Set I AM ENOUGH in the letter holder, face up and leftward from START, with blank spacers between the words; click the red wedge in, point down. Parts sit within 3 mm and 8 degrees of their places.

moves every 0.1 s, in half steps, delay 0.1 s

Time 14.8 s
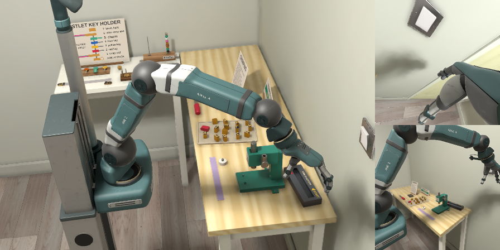C536 R570737503500600501588500453096t515488623i521606624m504606625e464674552

R500456500e500458500
R500458500e500458500
R500458500e500458500
R500460500e500458500
R500458500e500458500
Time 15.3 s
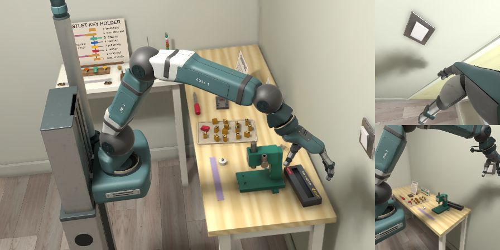C536 R570726503500600501588500453096t515488623i521606624m504606625e464663552

R500458500e500456500
R500456500e500456500
R500456500e500456500
R500456500e500456500
R500456500e500456500
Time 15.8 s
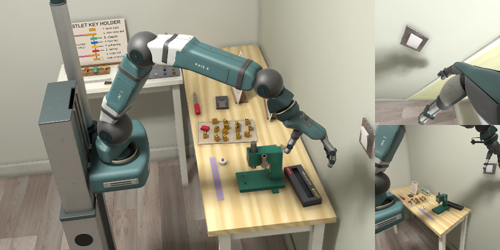C536 R570714503500600501588500453096t515488623i521606624m504606625e464652552

R498458499e500456500
R500458500e500456500
R500454500e500456500
R500454500e500456500
R500458500e500456500
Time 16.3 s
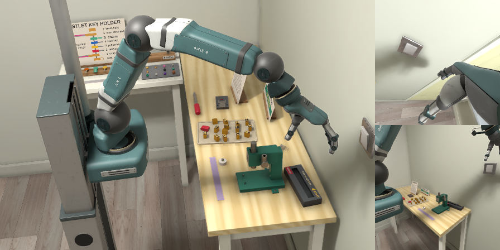C536 R570703503500600501588500453096t515488623i521606624m504606625e464640552

R500458500e500456500
R500458500e500456500
R500454500e500456500
R500456500e500456500
R500458500e500456500
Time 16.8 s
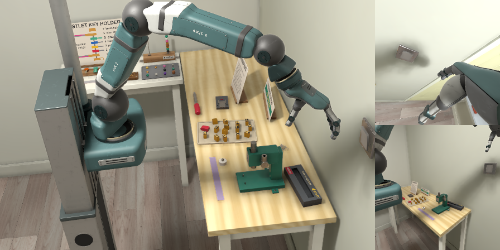C536 R570691503500600501588500453096t515488623i521606624m504606625e464629552

R500462500e500456500
R500466500e500458500
R500472500e500464500
R500482500e500478500
R500490500e500490500
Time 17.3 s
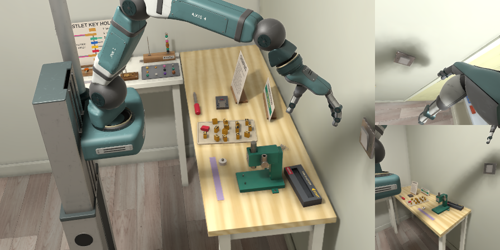C536 R570682503500600501588500453096t515488623i521606624m504606625e464619552

hold
hold
hold
Rm500499500
Ri498500500m500485500
Ri496500500m500453485
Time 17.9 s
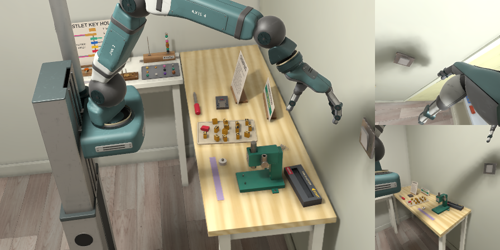C536 R570682503500600501588500453096t515488623i521606624m504602625e464619552

Ri495500500m501445465
Rm502458453
Ri498500500m502482464
hold
hold
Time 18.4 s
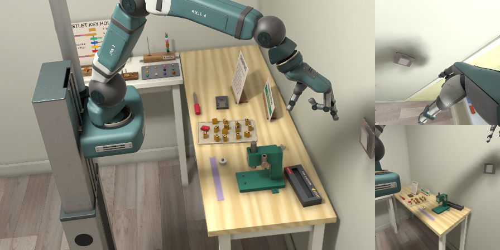C536 R570682503500600501588500453072t515488623i516605624m506544576e464619552

hold
Rt499508501i507507497m499498503
Rt498516503m499503508
Rt497528503i505509496m499503508
Rt497525502i502513494m500503508
